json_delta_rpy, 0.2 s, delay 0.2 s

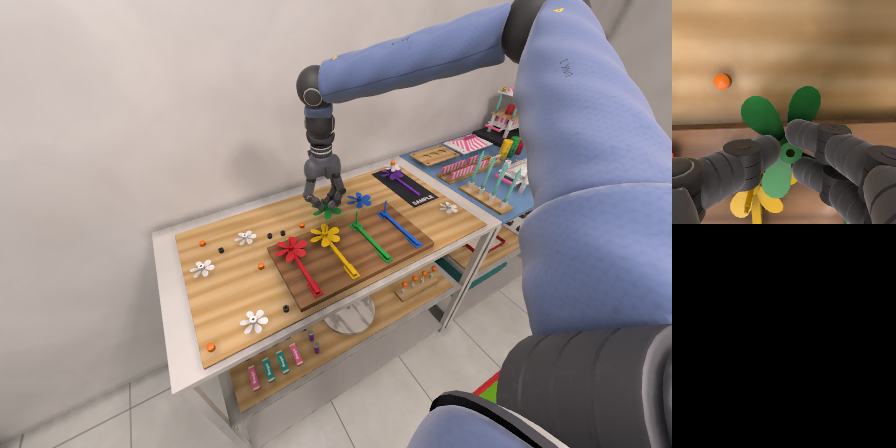R 781 -344 116, 1 -2 -100, -4 -100 2, 6, tips 0 -14 176, 15 10 177, -15 18 177. Base. Head -28 41. Camera 131 -45 659, 66 -35 -66, -47 -89 0

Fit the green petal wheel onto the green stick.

{"arm": {"position": {"x": -30.2, "y": -28.2, "z": 6.6}, "rotation": {"roll": 0.3, "pitch": -0.3, "yaw": -2.6}, "grip": 0.00}}
